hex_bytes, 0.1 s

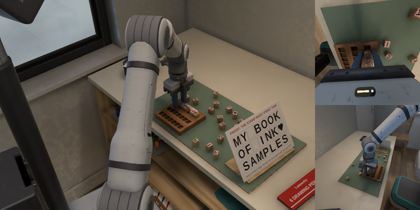R 22 831 1054, 0 100 0, 77 0 63, 30. Camera 876, -5 62 78, 100 8 0

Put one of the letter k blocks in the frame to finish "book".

801802785800800800BA8
